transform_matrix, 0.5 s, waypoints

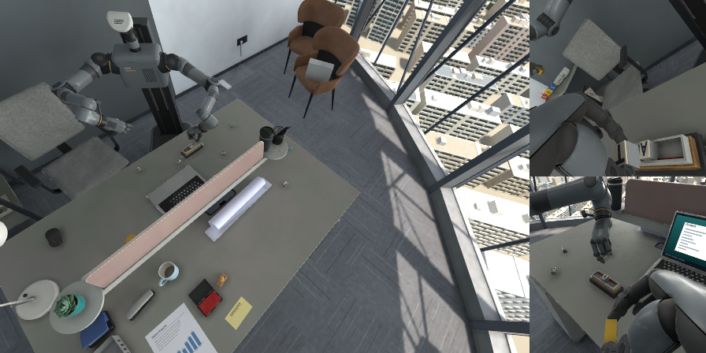R 543 -58 272, -56 18 -81, 49 86 -14, 12, tips 17 27 124, 25 65 125, 6 45 64, -14 43 57. L 567 293 129, 17 -19 -97, 39 91 -11, 12, tips 17 -27 123, 25 -65 124, 6 -45 64, -14 -43 56. Base. Camera 1590 454 1358, -48 18 -86, 19 98 10
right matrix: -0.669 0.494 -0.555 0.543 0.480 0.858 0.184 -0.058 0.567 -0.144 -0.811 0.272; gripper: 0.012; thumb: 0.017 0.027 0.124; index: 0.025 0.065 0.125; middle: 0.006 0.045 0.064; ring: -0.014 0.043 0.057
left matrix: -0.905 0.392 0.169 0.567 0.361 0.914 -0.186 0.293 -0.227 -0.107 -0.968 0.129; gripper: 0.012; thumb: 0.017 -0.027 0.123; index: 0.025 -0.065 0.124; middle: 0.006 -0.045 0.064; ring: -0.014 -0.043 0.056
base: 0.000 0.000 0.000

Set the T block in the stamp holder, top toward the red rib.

right matrix: -0.669 0.494 -0.555 0.544 0.480 0.858 0.185 -0.058 0.568 -0.143 -0.811 0.272; gripper: 0.000; thumb: 0.020 0.043 0.119; index: 0.024 0.049 0.119; ring: -0.013 0.043 0.057
left matrix: -0.787 0.606 0.117 0.562 0.574 0.788 -0.222 0.255 -0.227 -0.107 -0.968 0.101; gripper: 0.000; thumb: 0.020 -0.041 0.119; index: 0.024 -0.051 0.120; ring: -0.013 -0.043 0.056
